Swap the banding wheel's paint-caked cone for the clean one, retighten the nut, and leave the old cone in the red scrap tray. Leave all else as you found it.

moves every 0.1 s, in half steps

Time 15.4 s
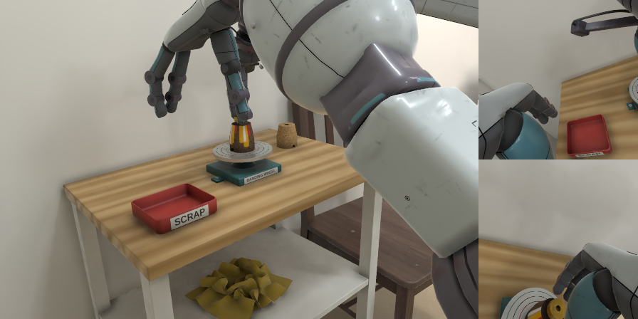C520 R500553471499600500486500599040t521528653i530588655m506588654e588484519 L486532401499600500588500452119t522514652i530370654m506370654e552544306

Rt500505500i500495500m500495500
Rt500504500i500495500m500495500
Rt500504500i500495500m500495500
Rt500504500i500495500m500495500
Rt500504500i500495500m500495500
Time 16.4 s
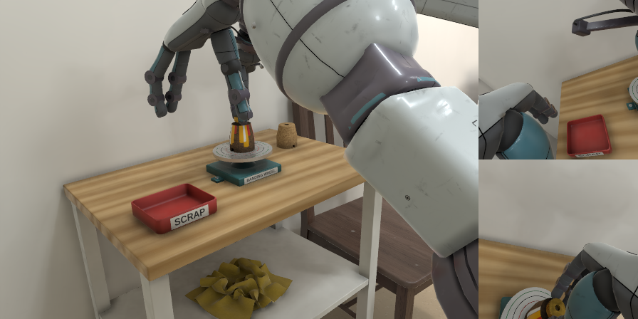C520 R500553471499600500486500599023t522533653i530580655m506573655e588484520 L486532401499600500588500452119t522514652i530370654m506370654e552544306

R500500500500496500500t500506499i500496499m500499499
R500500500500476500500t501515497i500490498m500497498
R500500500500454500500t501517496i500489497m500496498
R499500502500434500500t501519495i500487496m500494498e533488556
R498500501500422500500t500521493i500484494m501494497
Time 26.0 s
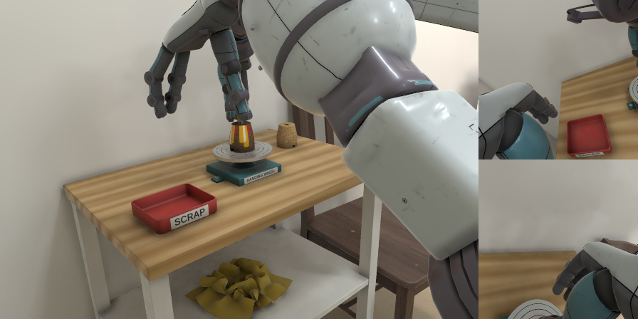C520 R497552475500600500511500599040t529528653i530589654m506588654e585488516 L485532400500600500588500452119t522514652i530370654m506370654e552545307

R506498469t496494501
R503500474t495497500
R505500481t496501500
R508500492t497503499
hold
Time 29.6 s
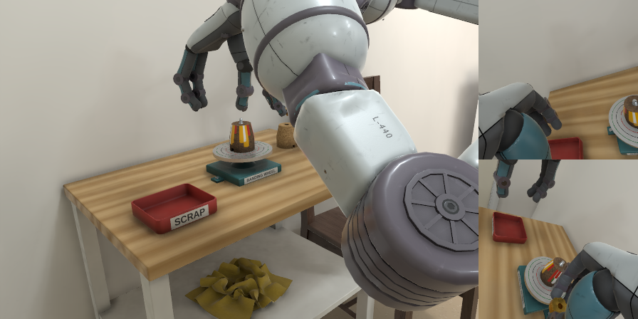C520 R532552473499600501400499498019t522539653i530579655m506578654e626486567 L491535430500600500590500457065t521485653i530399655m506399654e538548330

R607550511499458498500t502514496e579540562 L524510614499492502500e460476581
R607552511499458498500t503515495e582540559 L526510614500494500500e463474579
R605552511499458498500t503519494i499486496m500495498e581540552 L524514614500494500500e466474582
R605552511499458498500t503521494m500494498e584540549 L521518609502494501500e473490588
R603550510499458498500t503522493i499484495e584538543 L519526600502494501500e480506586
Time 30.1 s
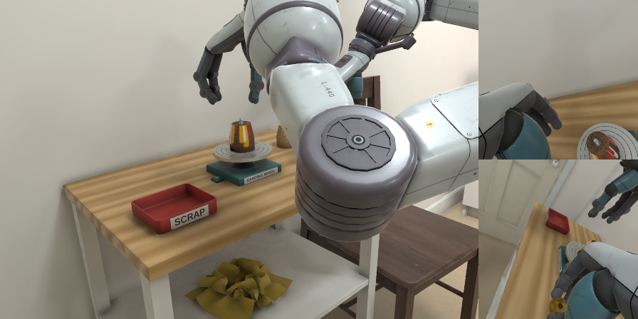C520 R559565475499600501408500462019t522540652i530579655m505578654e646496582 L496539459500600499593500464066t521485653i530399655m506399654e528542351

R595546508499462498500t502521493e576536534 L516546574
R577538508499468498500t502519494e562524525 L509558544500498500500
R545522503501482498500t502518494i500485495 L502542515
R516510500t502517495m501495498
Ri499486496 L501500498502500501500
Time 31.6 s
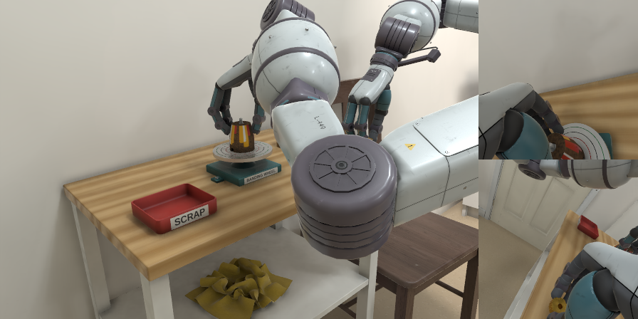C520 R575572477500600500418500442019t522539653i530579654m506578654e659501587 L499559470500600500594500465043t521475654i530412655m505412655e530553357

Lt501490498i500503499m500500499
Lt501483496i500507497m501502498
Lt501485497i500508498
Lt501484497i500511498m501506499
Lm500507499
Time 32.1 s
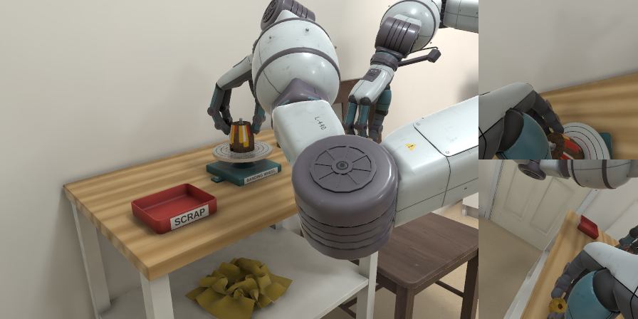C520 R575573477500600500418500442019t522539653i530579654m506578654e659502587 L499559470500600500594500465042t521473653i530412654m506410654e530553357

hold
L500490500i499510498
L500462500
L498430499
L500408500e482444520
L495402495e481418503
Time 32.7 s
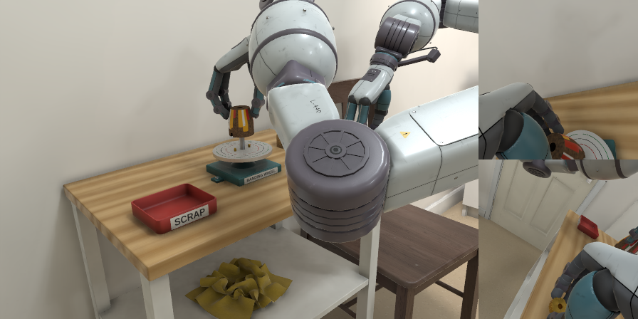C520 R575573477500600500418500442019t522539653i530579654m506578654e659501587 L499550470500600500594500465042t522474653i530412654m506411655e527547360

L488404482499498502500e484402483
L474432458500494500500e495416455
L456474433500490500500
L442506414501488498500
L439520410501488498500
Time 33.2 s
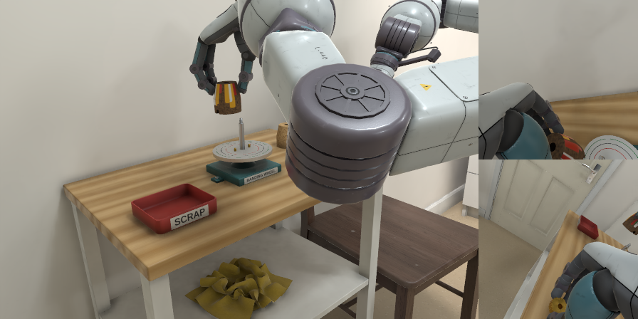C520 R575573477500600500418500442019t522539653i530579654m506578654e659502587 L491534458500600500596500471042t522474653i530412654m505411655e527532349

L439520410500488500500e527506422
L442520412499488502500e528502425
L443520411499488502500e529502429
L441522410500488500500e527502435
L440526414500488500500e529502437
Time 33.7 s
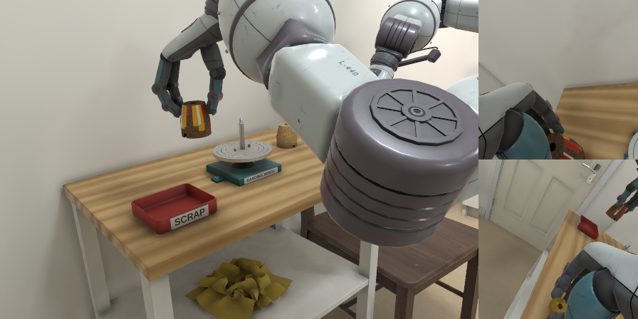C520 R575573477500600500418500442019t522539653i530579654m506578654e659501587 L476539434500600500598500481042t522474653i530412654m505411655e534533330

L447540420500488500500e530504442
L458556433500490500500e530516450
L469578453500494500500e527532462
L482586475499496502500
L493584488
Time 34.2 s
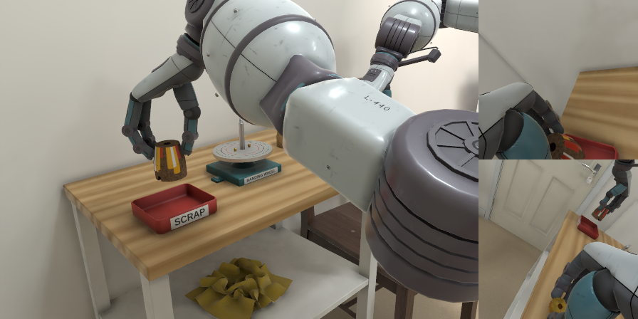C520 R575573477500600500418500442019t522539653i530579654m506578654e659502587 L466556419500600500599500489042t522474653i530412654m505411655e541538319

L499558498
L502528501
hold
hold
hold
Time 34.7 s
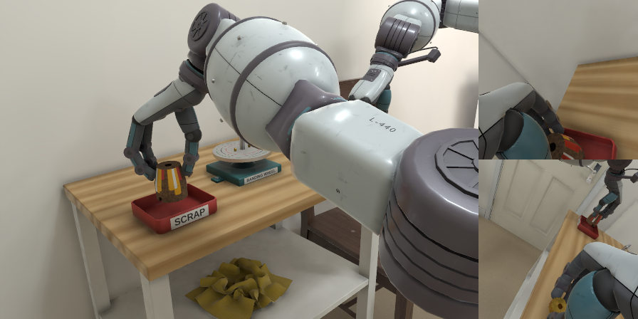C520 R575573477500600500418500442019t522539653i530579654m506578654e659501587 L466563418500600500599500489042t522474653i530412654m505411655e543540317

L499520502
L499538504
L499546504501500498500
L499536504
L501526502
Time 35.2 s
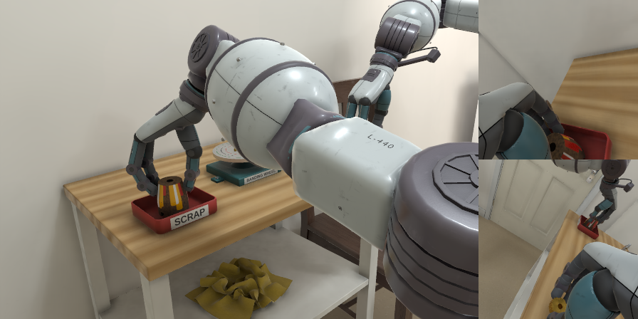C520 R575573477500600500418500442019t522539653i530579654m506578654e659502587 L465572419501600500599499489042t522474653i530412654m505411655e544543317

L502516501
L501510498
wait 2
L500508500t500488498i500507499m501505499
Lt500496500i500502500m500502500
L500506500t500501500i500499500m500499500
L500500500
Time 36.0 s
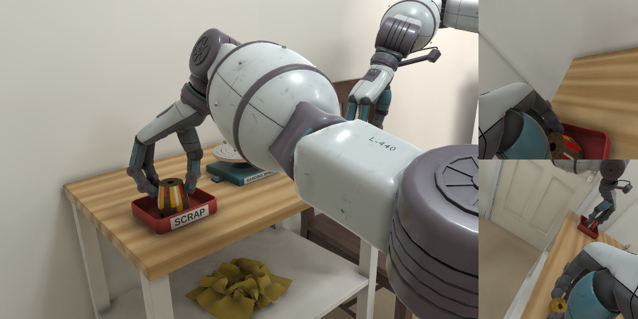C520 R575573477500600500418500442019t522539653i530579654m506578654e659502587 L466572419500600500599500489045t522475653i530411655m505410655e544544317

L500474500i500499500m500499500e496486501
L501440502500502500500t500501500i500499500m500499500e490476506
L512412518500508500500t500503500i500497500m500497500e483472518
L529410541500516500500t500506500i500493500m500493500
L545428566500524500500t500509500i500490500m500491500
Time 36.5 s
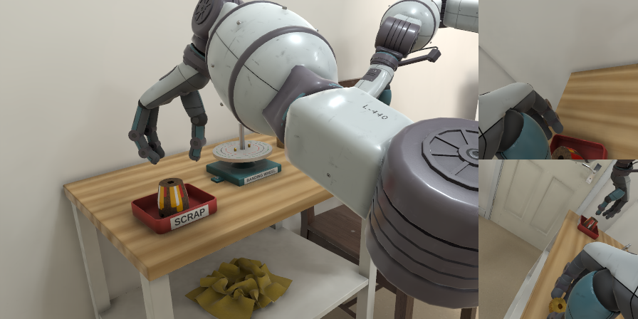C520 R575572477500600500418500442019t522539653i530579654m506578654e659501587 L469555425500600500598500481054t521480653i530405655m505405655e541539320

L555450583500532500500i500492500m500492500
L561460590500536500500
L563462591500536500500e474496551
L562466593501536498500e473492555
L564472593501536498500
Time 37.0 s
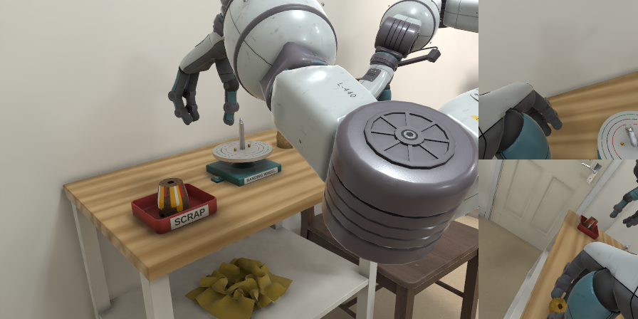C520 R575572477500600500418500442019t522539653i530579654m506578654e659501587 L485545448500600500588500452066t521485653i530399655m505398655e534538333

L566482596501538498500
L566492596500538500500
L564496595500538500500e478506567
L566498596502538499500e481502565
L565500598502538499500
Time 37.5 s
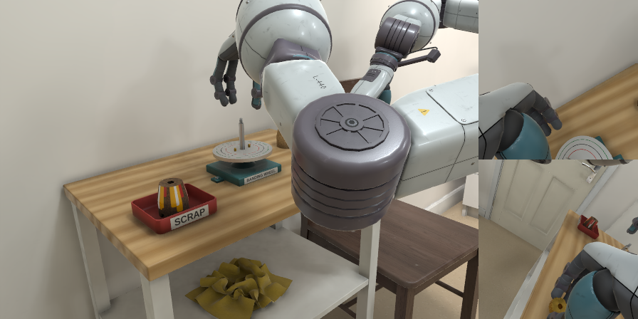C520 R575573477500600500418500442019t522539653i530579654m506578654e659502587 L502544474500600500566500425066t521485653i530399655m505398655e528539350

L566504596501538498500
L566512596500536500500
L564520595502536501500
L562532593502536499500
L561538590501536498500e500522570
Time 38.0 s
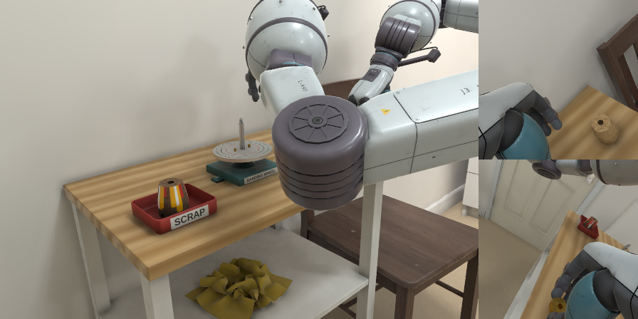C520 R575573477500600500418500442019t522539653i530579654m506578654e659501587 L516547496500600499541500409066t521485653i530399655m505398655e525543371

L562544589500536500500e502520571
L560544586502534501500e504524569
L550550569502526499500e508530556
L534550550502518499500
L516532525502510501500
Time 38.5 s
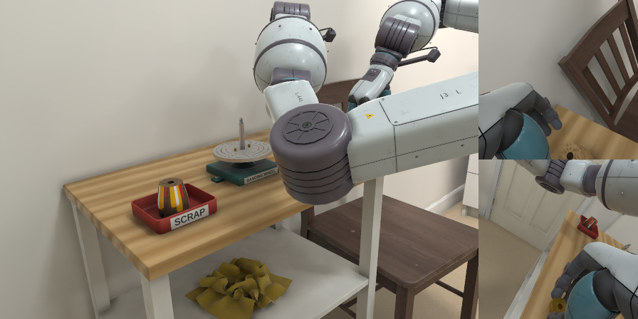C520 R575573477500600500418500442019t522539653i530579654m506578654e659501587 L530561517500600499515499401066t521485653i530399655m505398655e526549387

Rt501513496m500496498 L506514508
hold
hold
L501526498t500497500i500502500m500502500
Rt501515496i500489497 L501552496t500493500i500505500m500505500
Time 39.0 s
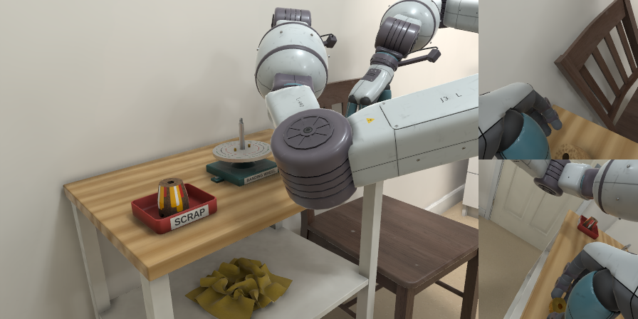C520 R575572477500600500418500442019t522539653i530579654m506577653e659501587 L531565517500600500514500401063t522484653i530400655m505399655e527551387

L499566496t500490500i500509500m500509500
L499556498t500489500i500510500m500510500
L500534500t500490500i500511500m500511500
Rt502514496 L502512501t500491500i500511500m500511500
Lt500500499i499502499m500501499
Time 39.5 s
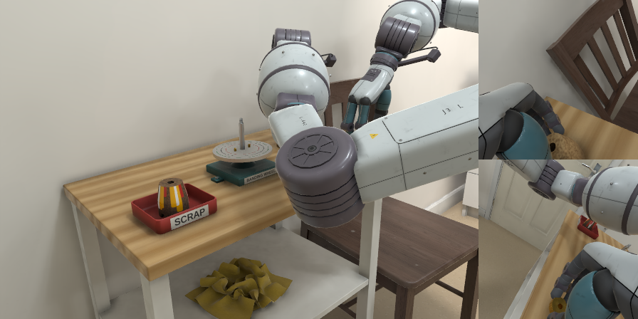C520 R575572477500600500418500442019t522539653i530579654m506578653e659501587 L531574517500600500514500401043t521475654i530412655m505411656e529558385

Lt501492498i499503498m501501498
Lt501485497i499506498m501502498
Lt501484497i500508498m501504499
Lt501484497i500510498m500506499
hold
L498496499
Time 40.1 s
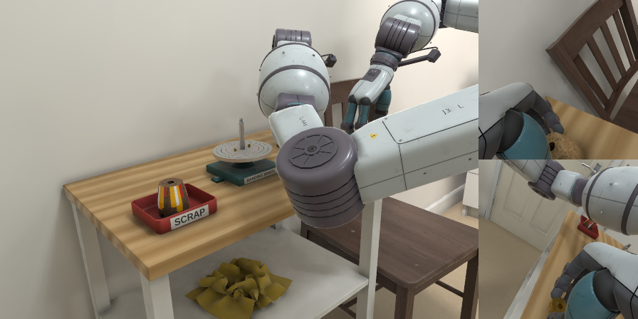C520 R575573477500600500418500442019t522539653i530579654m506578653e659501587 L531574517500600500514500401042t522474653i530412654m505410654e529558385

L498470499
L497436497501498498500e488464507
L490408485500484500500e483448502
L479402470500470500500e484446490
L469420455500454500500
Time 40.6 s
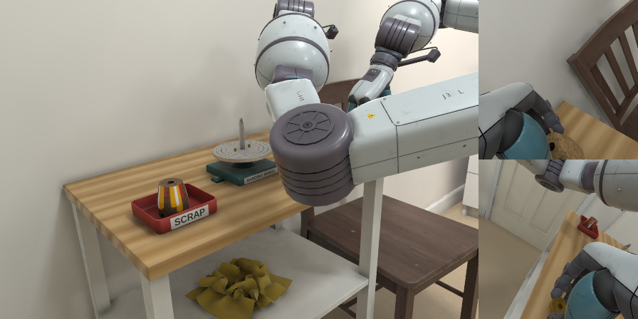C520 R575573477500600500418500442019t522539653i530579654m506578653e659502587 L529558514500600500525500403042t522474653i530412654m505410655e526549385

L459442442500442500500
L456458439500436500500
L454462438500434500500
L456462439498434501500
L457462437498436501500e494464482
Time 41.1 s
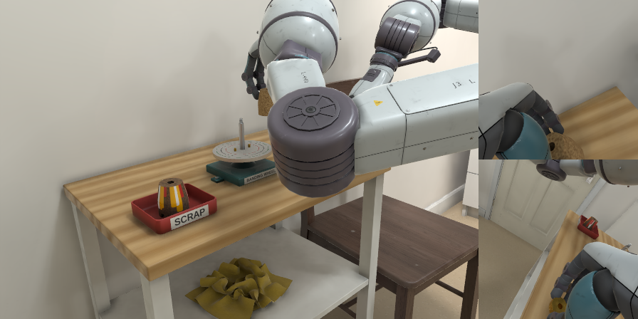C520 R575573477500600500418500442019t522539653i530579654m506578653e659502587 L517544496501600501576500435042t522474653i530412654m505410655e524541377

L457462437498436501500e493458486
L455464436498436501500e492432477
L454470438498436501500e492406469
L456472439498438501500e495392464
L460488440498440499500e499410471
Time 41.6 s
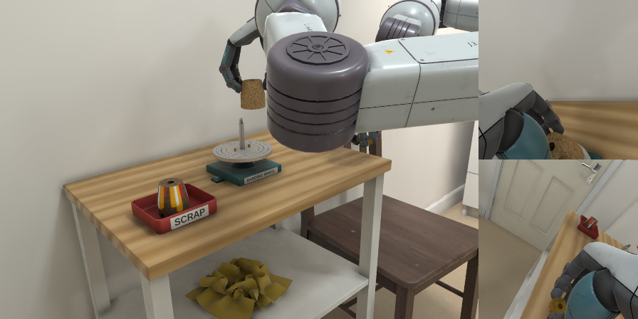C520 R575573477500600500418500442019t522539653i530579654m506578653e659501587 L506536480500600501599500486042t522474653i530412654m505410655e523523369

L459500444498442499500e502424476
L463512451498448499500e504434476
L469514459498458501500e505444481
L482510475498474501500e503468488
hold
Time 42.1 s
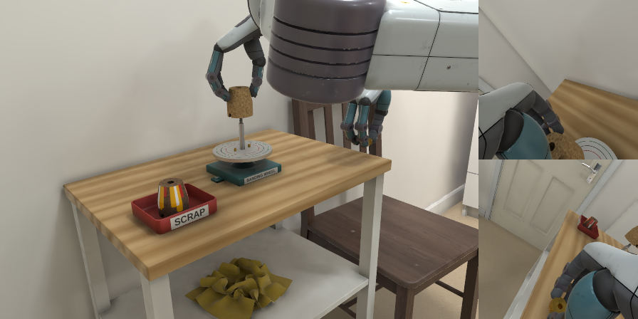C520 R575573477500600500418500442019t522539653i530579654m506578653e659502587 L498539470500600500597500523042t522473653i530412654m505410655e524508364

hold
hold
hold
hold
L501506502e501496498
L501514504500498500500e501486502
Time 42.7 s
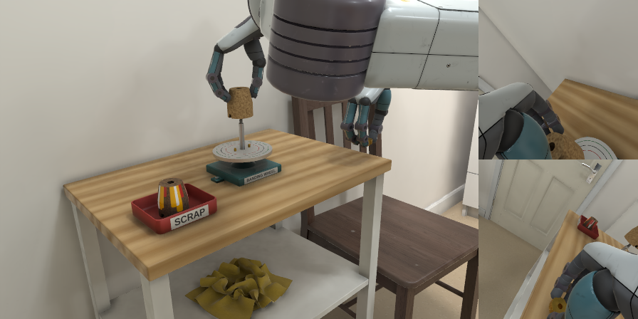C520 R575573477500600500418500442019t522539653i530579654m506578653e659502587 L499539470500600500598500522042t522474653i530412654m505410655e524507364

L501520504e502484501
L500522500e502492494
L500526500e503486490
L499534498e503482495
L500546500e502496494
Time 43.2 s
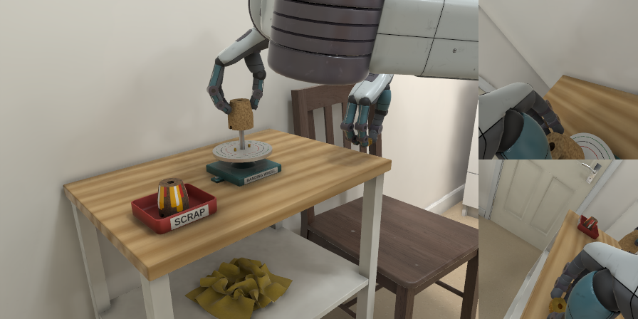C520 R575572477500600500418500442019t522539653i530579654m506578653e659501587 L499547470500600500597500523042t522474653i530412654m505410655e524504363

L500558500e499518498
L501562498e497530495
L498548499e498522499
L500532500e499514496
L501522498e500508500
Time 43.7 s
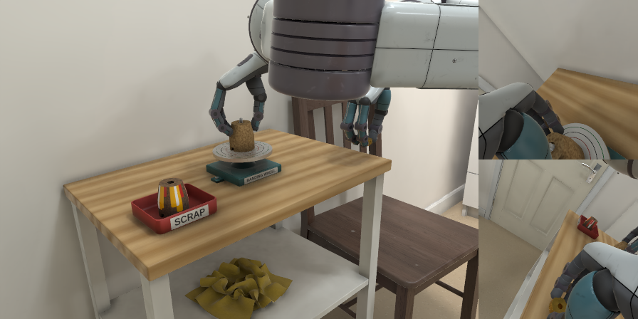C520 R575572477500600500418500442019t522539653i530579654m506578653e659501587 L499559471500600500597500523042t522474653i530412654m505410655e524508363

L501512498
hold
hold
Lt500492499i500505499m500503499
R494498500 Lt500499500i500500501m500500501
R471486499500502500500 L501504498t500501500i500499500m500499500
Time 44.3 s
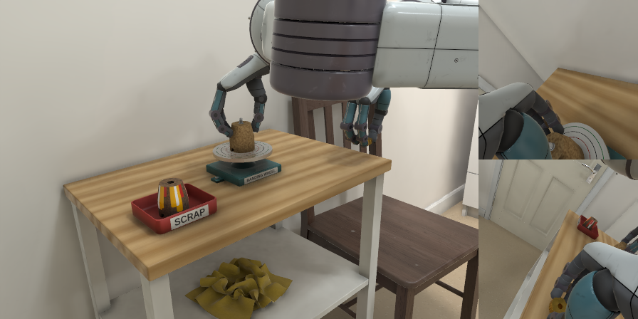C520 R574572477500600500418500442019t522539653i530579654m506578653e659501587 L499559471500600500597500523044t522475653i530411655m505409655e524508362

R443474495500504500500t502513496m501497499 L499498498
R415462492500506500500 L498476499t500501500i500499500m500499500
R404454489500508500500e433470470 L498446499t500501500i500499500m500499500e500492500
R399450490500508500500t502515496i499488496m500496499e432466466 L493416494t500505500i500495500m500495500e505456495
R399450490499508502500t503518495i499486495m500495498e434468462 L483406485t500508500i500491500m500492500e512424487
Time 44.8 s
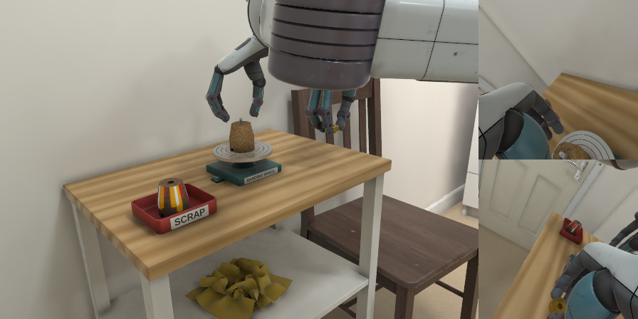C520 R551562475501600500415501447019t522539653i530578654m506578654e645495581 L497547470500600500597500523052t522478653i530407654m505406655e524505362

R401450491499508502500t503520494i499484495m500494498 L459420468500504500500t500508500i499491500m501492500
R401452492501508502500t503521493 L436452452501508498500i499494500e516470448
R397454491501508502500 L417480439501510498500e515494436
R395456489499508502500t503520494 L412490435502512501500i500498500e514506438
R399458490499508502500 L412494435502512501500e514514440
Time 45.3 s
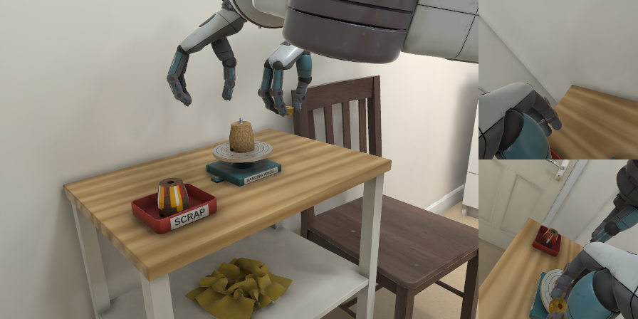C520 R525550472501600499412500453018t523539653i530578654m506577654e628489570 L480538456501600500599499515065t522485653i530399654m506399655e528497350

R403470491500508500500t502519494i499485495m501495498 L413496436500512500500e515512444
R405478494499508502500t502518494i499486495 L413494438499510502500e510522455
R409494493499506502500t502517495m501496498 L413496436501510502500e511522459
R425512495501506502500 L413498436501510502500
R446526494 L413496436501512502500
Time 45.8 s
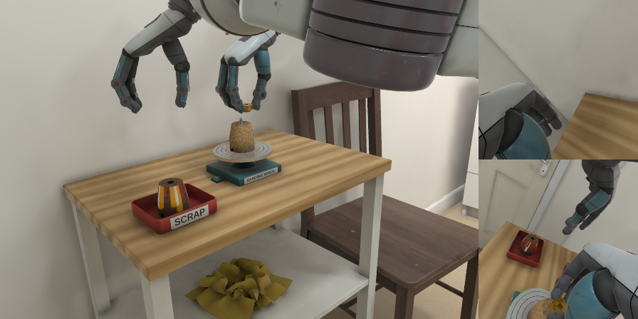C520 R504547470501600499409501458019t523539653i530578654m506577653e613489558 L459537441501600500600499506066t522485653i530399654m506399655e531501338

R472518497t502519494 L413492436499512502500
R492508500 L415492436500510500500e505506481
L415492438502510501500e506502485
L417494439501510502500e503500490
L424496445501510502500
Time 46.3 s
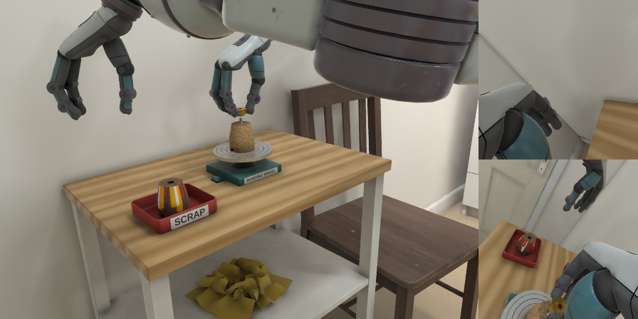C520 R501549470500600500409500459019t523539653i530578654m506577653e611491556 L435535422501600500600499496066t522485653i530399654m506399655e533503334

R500502500 L437498455499508502500
L463498474
hold
hold
hold
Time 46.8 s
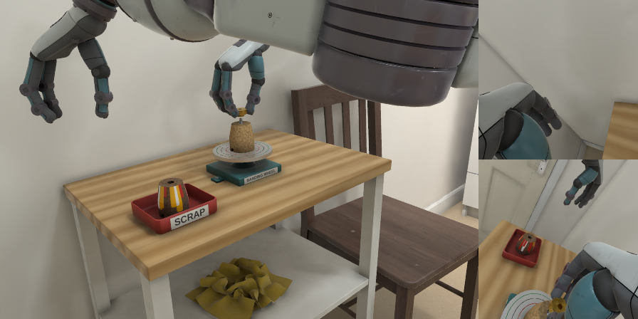C520 R501549470500600500409500459019t523539653i530578654m506577653e611491556 L429534418500600500600500493066t522485653i530399654m506399655e532503334

hold
hold
R500504500
R500506500
R500510500
R498510499500504500500
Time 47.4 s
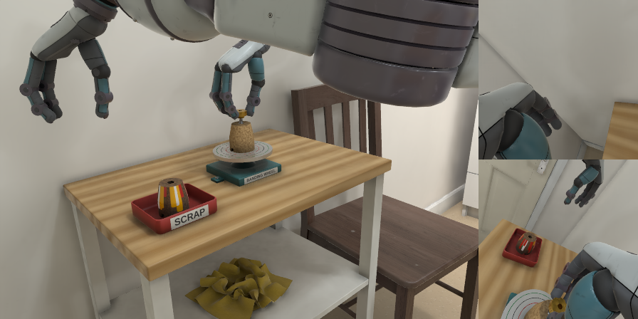C520 R500551470500600500409500459019t523539653i530578654m506577653e611492556 L429534418500600500600500493066t522485653i530399654m506399655e532503334

R499510498500522500500e498480491
R499504496500542500500e496460482
R499502498500554500500t502520494i499485495
R496498501500556500500t503521494m500495499
R498498501500556500500e487462470
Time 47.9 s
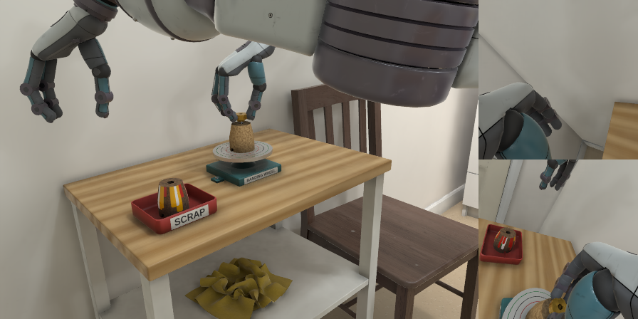C520 R500552470500600499400500493019t522538653i530577654m506577653e609485552 L429534418500600500600500493066t522485653i530399654m506399655e532504334

R499500502500556500500
R502500501502556501500t503520494i499487496
R502500499502556501500t502518495m501497499e474474456
R501500496502556501500t502516495i499488496
R501500496500556500500t502515496e469478446
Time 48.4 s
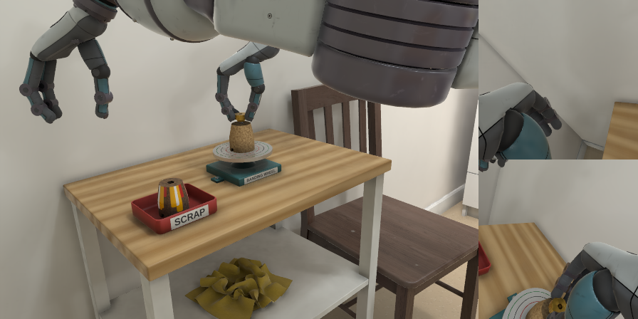C520 R500552470499600499409500542019t522539653i530578654m506578654e604478543 L429534418500600500600500493066t522485653i530399654m506399655e532503334

R501500498501556498500t502514496i499488496
R500500500501552498500
R500500500502534499500i499488496
Re492490481
hold
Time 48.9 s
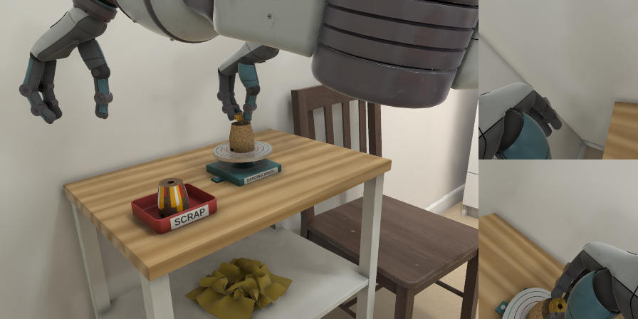C520 R500552470499600500429500570019t522539653i530579654m506578654e598475533 L429535418500600500600500493066t522485653i530399654m506399655e532503334

hold
R497498505t502511497i500491497m500497499
R491496512500498500500t500504499i500497499m500499500
R473496509500492500500t500501500i500501500m500501500
R455498507500486500500t500502499
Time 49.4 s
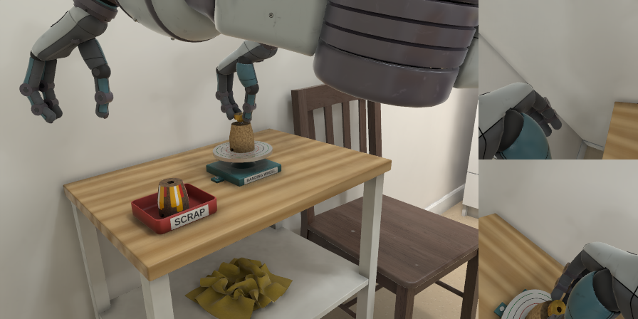C520 R498552470500600500427500569025t521532654i530577654m506577654e598476533 L429534417500600500600500493066t522485653i530399654m506399655e533503334

R450502510500484500500t501505499i500503501m500502500
R456502517499482502500t500508498i500503500m500502500
R470502527499482502500t498505498i500504500m500504500e508510519
R485500533499482502500t497498499i500507500m500507500e516504527
R500498531499482502500t496493500i500507501m500508501e524500535
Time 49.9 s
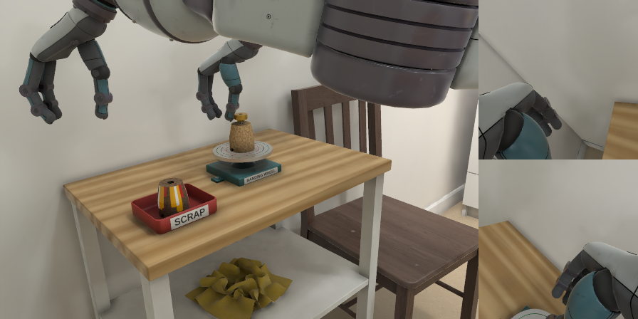C520 R489552474500600500418500557028t524535653i530583654m506583654e598479535 L429535418500600500600500493066t522485653i530399654m506399655e532503334

R512500526500480500500t496491500
R524500519500480500500t495490500i500502500
R531502506500480500500t494489501
R534502490500480500500t495487502
R531502475500482500500t498486502
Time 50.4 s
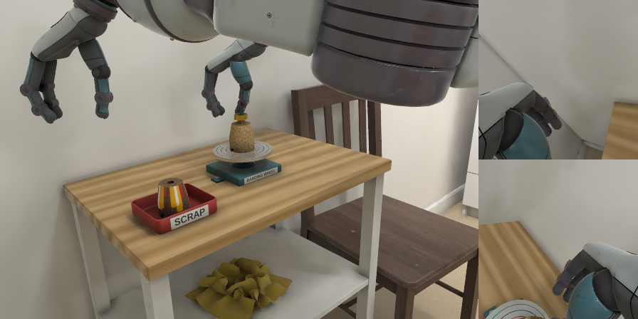C520 R494552478500600500410500543037t517531652i530588654m506588655e604479543 L429534418500600500600500493066t522485653i530399654m506399655e532503335

R520502464500482500500t501489501
R507502456500482500500t504493501e497498495
R490502458500482500500t505498501
R478500467498482499500t504502501
R470502482498482499500t503505500
